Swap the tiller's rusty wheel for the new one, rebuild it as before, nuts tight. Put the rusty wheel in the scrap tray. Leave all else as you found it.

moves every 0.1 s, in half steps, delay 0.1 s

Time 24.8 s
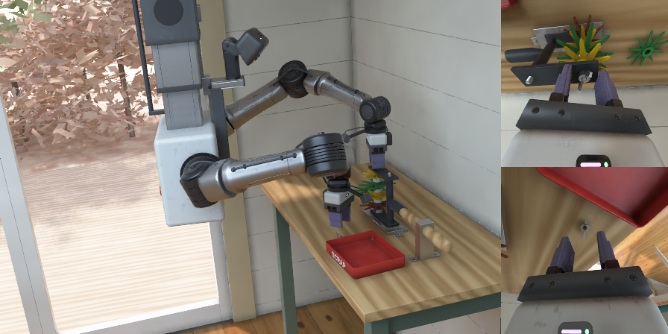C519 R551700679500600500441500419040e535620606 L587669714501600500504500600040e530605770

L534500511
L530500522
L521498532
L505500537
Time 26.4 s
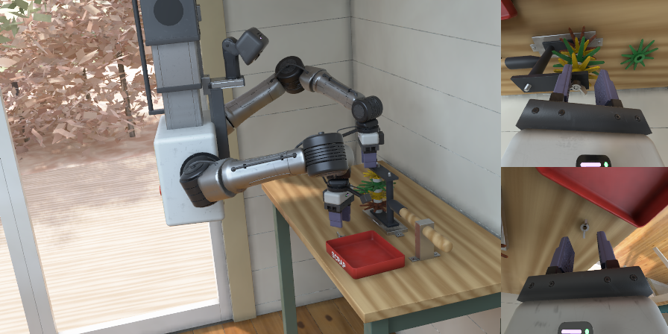C519 R551700679500600500441500419040e535619607 L582669716500600500503500600040e528603775

L559500503e517532471
L541500519
L524500532500500500500
L507498541
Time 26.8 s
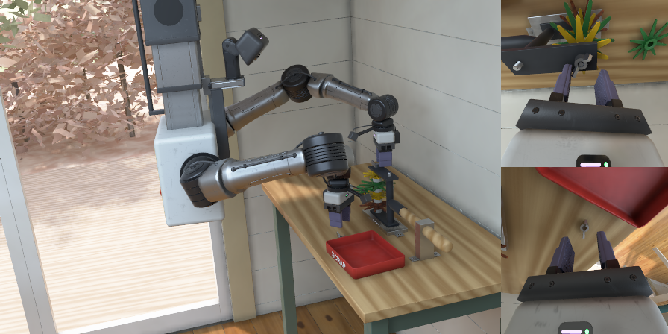C519 R551700679500600500441500419040e535619607 L593668716500600500503500600040e532609769

L489498540
L467500529
L449500516e479468538
L438500503e477464532
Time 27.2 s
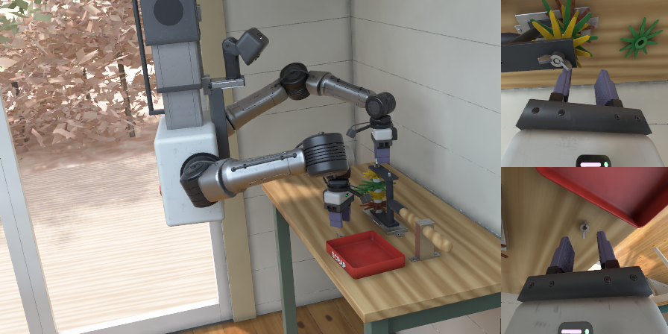C519 R551700679500600500441500419040e535619606 L591668724500600500503500600040e530607777

L441500497e479470525
L458500483
L478498469
L496498460
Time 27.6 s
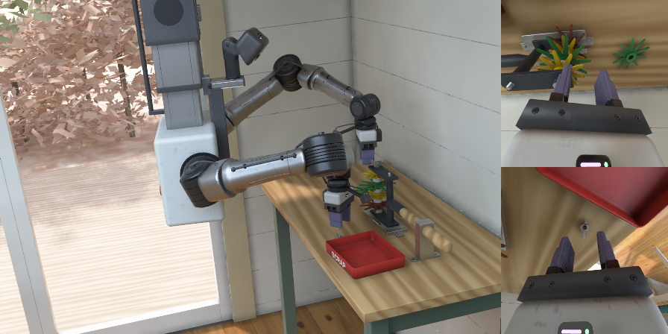C519 R551700679500600500441500419040e535620606 L580668723500600500503500600040e526601781

L510500461
L532500469
L551500484
L560498495e518528465
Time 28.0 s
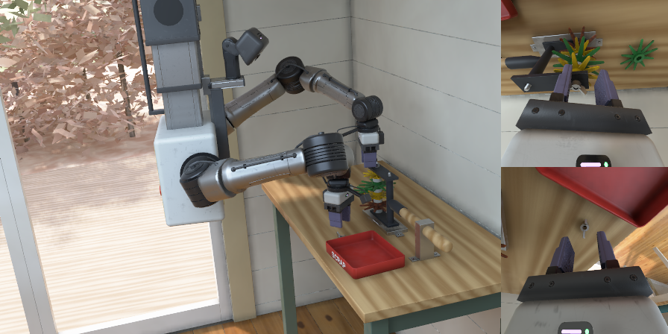C519 R551700679500600500441500419040e535619607 L582668716500600500503500600040e528603775

L559500503e515526467
L542500517
L524500532
L506500542
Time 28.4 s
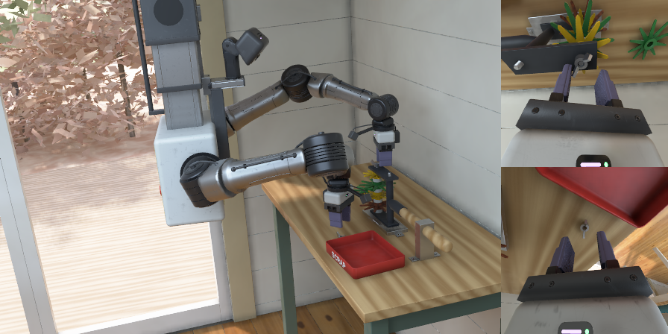C519 R551700679500600500441500419040e535619607 L593668716499600500503500600040e532609769

L490500542
L467500529
L449500513e479468538
L440500502e477466532
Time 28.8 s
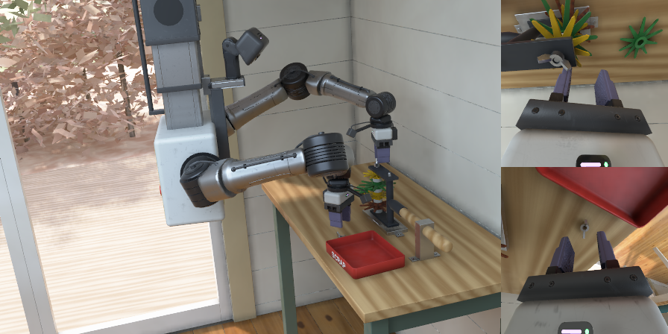C519 R551700679500600500441500419040e535619606 L591668724500600500503500600040e530607777

L439500498e479470525
L456500484
L476498468
L496498460
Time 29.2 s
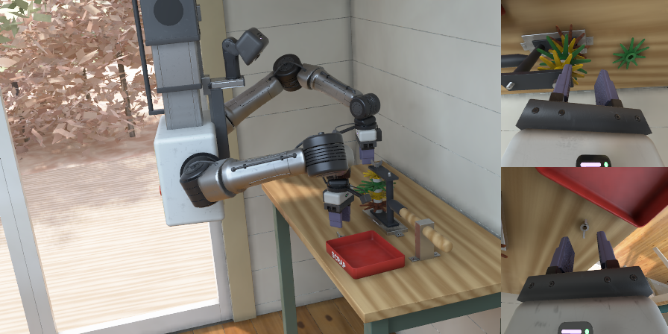C519 R551700679500600500441500419040e535619606 L580668723500600500503500600040e526601781

L510500461
L533500471
L551500484
L560498495e518528465
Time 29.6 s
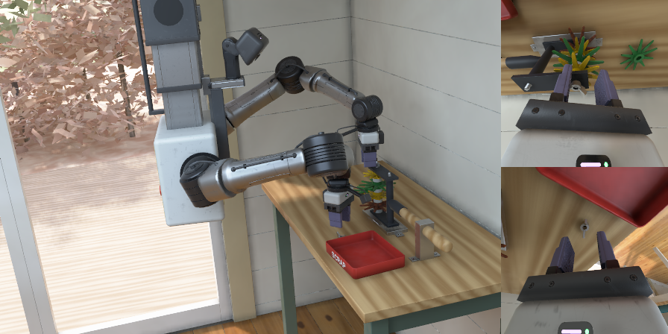C519 R551700679500600500441500419040e535619607 L582668716500600500503500600040e528603775

L559500503e515526467
L542500517
L524500532
L507500541
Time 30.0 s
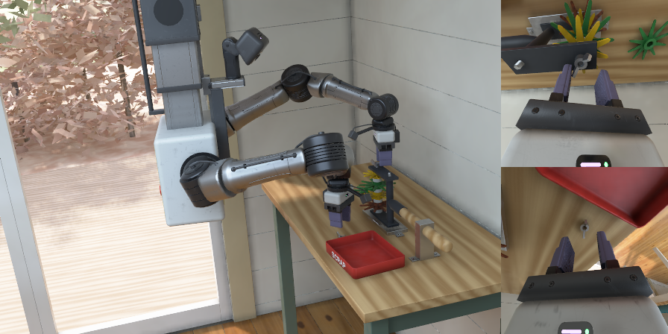C519 R551700679500600500441500419040e535619607 L593668716499600500503500600040e532609769

L489500540
L466500528
L449500513e479468538
L440498505e477466532
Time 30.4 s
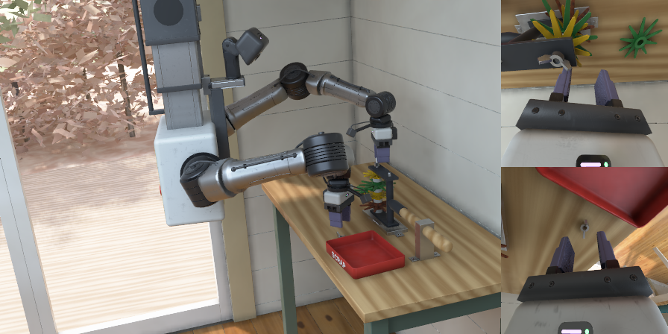C519 R551700679500600500441500419040e535619606 L591668724500600500503500600040e530607777

L439500498e479470525
L458500483
L478498469
L496500460
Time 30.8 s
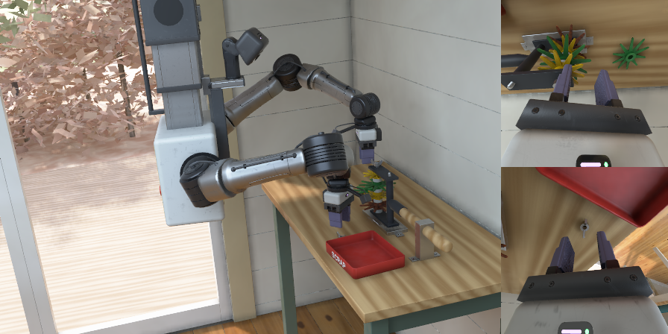C519 R551700679500600500441500419040e535619606 L580668723500600500503500600040e526601781

L509500460
L531500472
L548500487
L535500489
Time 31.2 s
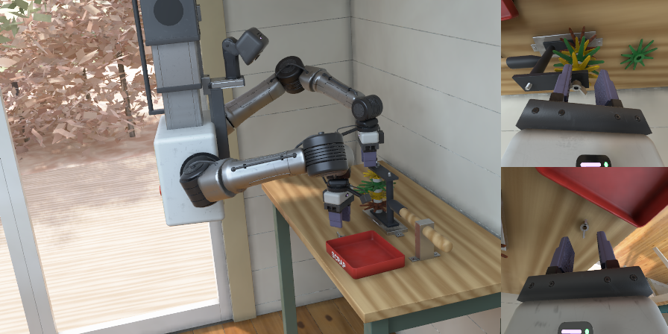C519 R551700679500600500441500419040e535619607 L582668716500600500503500600040e528603775

L511500486
hold
hold
L500500500500500500460
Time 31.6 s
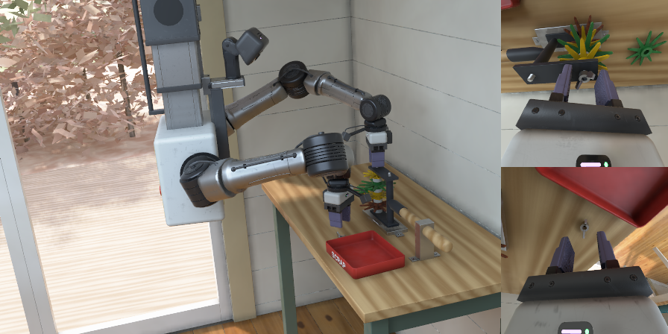C519 R551700679500600500441500419040e535619607 L586667714500600500503500600040e530606771

hold
hold
hold
hold
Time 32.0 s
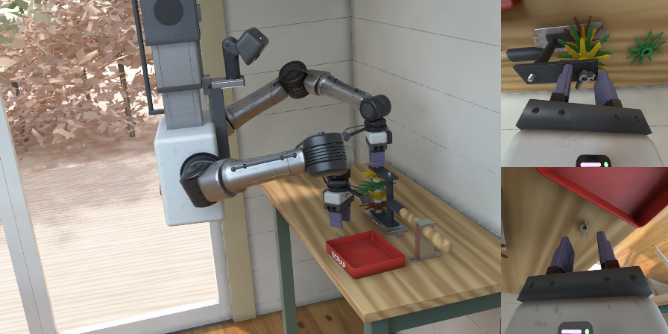C519 R551700679500600500441500419040e535619607 L586667714500600500503500600034e530606771

hold
hold
hold
hold
